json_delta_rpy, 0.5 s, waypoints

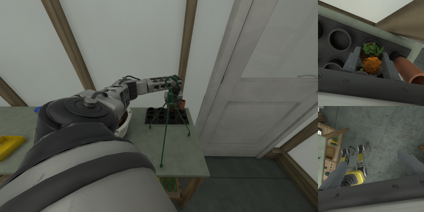R 348 -316 1317, 0 0 -100, 0 -100 0, 110. L 504 504 858, 8 15 -99, 88 -48 0, 44. Base. Head 55 38. Camera 90 71 1325, 45 64 -62, 82 -57 0

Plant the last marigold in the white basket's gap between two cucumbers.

{"right": {"position": {"x": 0.2, "y": 0.3, "z": -0.3}}, "left": {"position": {"x": 0.0, "y": 0.0, "z": 4.5}, "grip": 0.36}}
